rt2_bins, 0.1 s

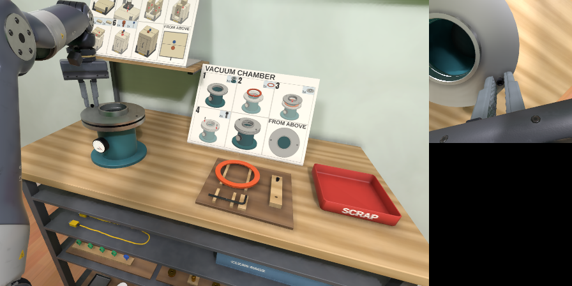R 585 101 163, -1 0 -100, -57 82 1, 14. Base. Camera -45 -267 405, 88 -2 -48, 2 -100 8

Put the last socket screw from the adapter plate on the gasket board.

0 128 128 128 128 127 136 255 128 128 128
